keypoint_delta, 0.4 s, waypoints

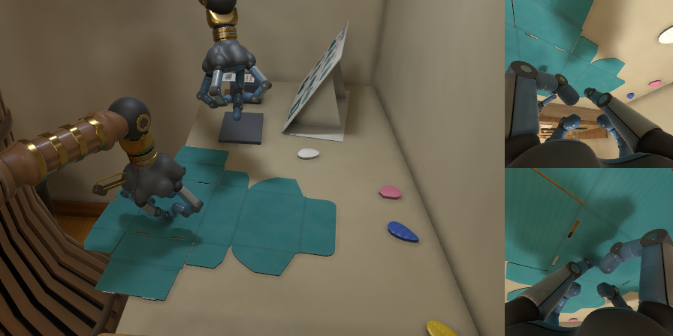R -175 671 856, 17 97 18, 35 -23 91, 10, tips 0 4 176, 34 0 132, 0 34 132, -34 0 133. L -25 508 1068, 17 89 -42, 43 32 85, 15, tips 0 0 179, 34 0 132, 0 -34 132, -34 0 132. Base. Camera 689, 2 53 85, 100 -3 0

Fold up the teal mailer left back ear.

R500508500489506473509495522t500474511i500500500m500500500r500500500 L575569526502472441512447441i500500500m500500500r500500499 B500500500
